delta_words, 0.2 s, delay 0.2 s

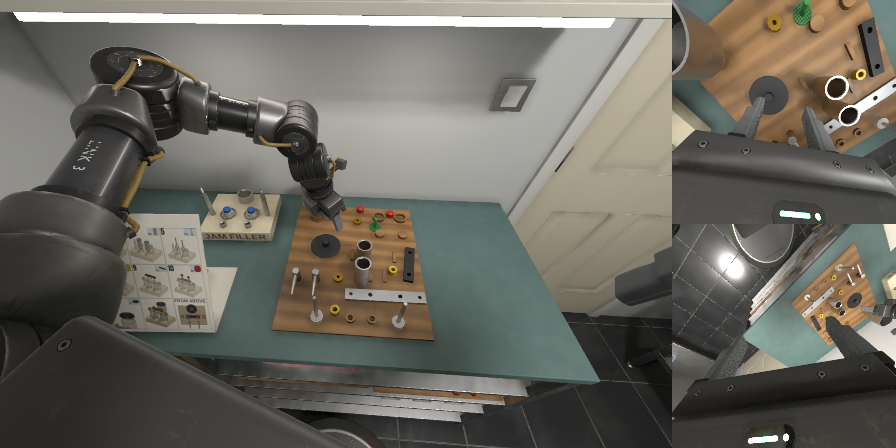R 249 159 55, -10 98 16, -83 -18 54, 110. L -12 496 490, 20 97 16, 62 0 -79, 54. Base. Head 21 46. Camera 648, 0 72 69, 100 0 0

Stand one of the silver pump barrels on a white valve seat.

R right 0 L right 79 down 27 near 37 tipnear 3 ccw 2 tipleft 3 B500500500 E499500
